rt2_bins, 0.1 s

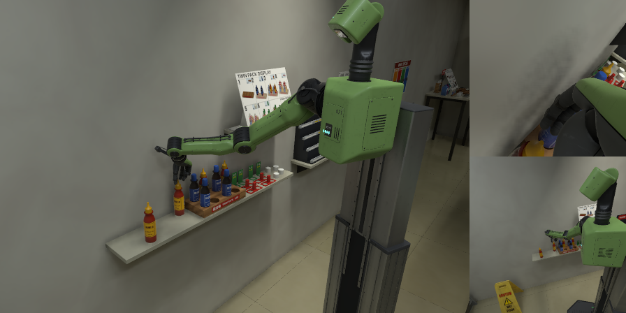R 437 -624 180, 15 -8 -98, -74 -67 -6, 40, tips 15 19 125, 23 74 126, 7 74 125, -10 40 66. Base. Camera 831 774 844, -41 -84 -36, -90 43 2

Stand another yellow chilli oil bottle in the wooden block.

0 129 127 122 129 126 128 175 128 130 128 128 126 128 128 126 128 128 128 128 128 128 128
